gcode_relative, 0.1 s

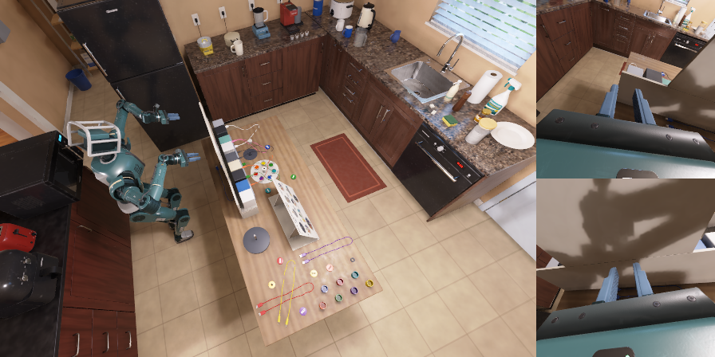R 516 -222 346, 90 0 -44, 0 -100 0, 27. L 515 221 351, 91 -1 -41, 0 -100 1, 27. Base. Camera 548 -1301 1508, 20 50 -84, 87 -49 -8

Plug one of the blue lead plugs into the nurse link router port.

M100 (base) -1.8 -9.8 0.4
